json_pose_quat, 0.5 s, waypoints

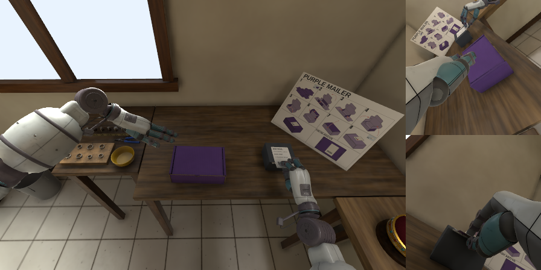R 521 -346 82, 85 -4 -53, 53 -2 85, 0, tips 22 51 152, 30 70 155, 6 70 154. L 605 242 149, 14 0 -99, -2 100 -1, 35, tips 72 -128 92, 38 -177 120, 6 -189 126. Base. Head 0 49. Camera 133 0 727, 66 0 -75, 0 -100 0
{"right": {"position": [0.521, -0.346, 0.082], "rotation": [0.352, 0.630, 0.606, 0.335], "gripper": 0.000, "thumb": [0.022, 0.051, 0.152], "index": [0.030, 0.070, 0.155], "middle": [0.006, 0.070, 0.154]}, "left": {"position": [0.605, 0.242, 0.149], "rotation": [0.071, -0.009, 0.997, -0.003], "gripper": 0.035, "thumb": [0.072, -0.128, 0.092], "index": [0.038, -0.177, 0.120], "middle": [0.006, -0.189, 0.126]}, "base": [0.000, 0.000, 0.000], "head": [-0.001, 0.849]}

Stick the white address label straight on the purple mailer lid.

{"right": {"position": [0.506, -0.345, 0.124], "rotation": [0.350, 0.631, 0.607, 0.334], "thumb": [0.023, 0.057, 0.150], "index": [0.030, 0.060, 0.152], "middle": [0.006, 0.067, 0.153]}, "left": {"position": [0.605, 0.242, 0.150], "rotation": [0.072, -0.009, 0.997, -0.003], "middle": [0.006, -0.190, 0.126]}}
